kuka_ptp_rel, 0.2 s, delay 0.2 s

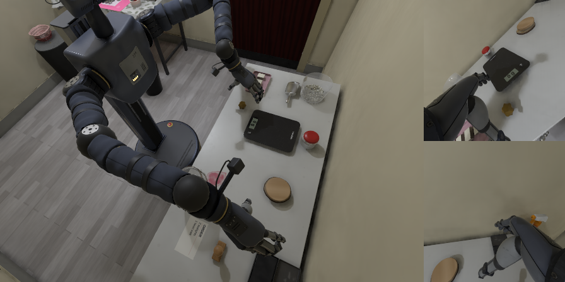R joints 108 33 -111 33 109 -46 37, 811 -378 251, 32 39 -86, 86 -50 9, 96, tips 15 -12 123, 21 105 124, 4 106 126, -13 107 122, -27 101 104. L joints 106 41 -109 108 64 -60 68, 575 130 90, 0 0 -100, -99 16 0, 96, tips 14 27 114, 21 -122 114, 4 -121 115, -12 -122 112, -28 -117 92. Torso joints 640. Camera 767 -479 800, -28 41 -87, 90 42 -9

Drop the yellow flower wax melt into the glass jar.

R: PTP_REL {A1 0.06, A2 0.03, A3 -0.04, A4 0.10, A5 -0.04, A6 0.00, A7 0.09}
L: PTP_REL {A1 -0.44, A2 0.02, A3 -0.13, A4 0.01, A5 -0.57, A6 0.24, A7 0.26}
L: GRIP(95.7)
L: SET_thumb({thumb_x -0.3, thumb_y -2.4, thumb_z 1.2})
L: SET_index({index_x 0.0, index_y 2.6, index_z 2.3})
L: SET_ring({ring_x 0.0, ring_y 1.8, ring_z 1.4})
L: SET_little({little_x 0.1, little_y 3.2, little_z 2.7})
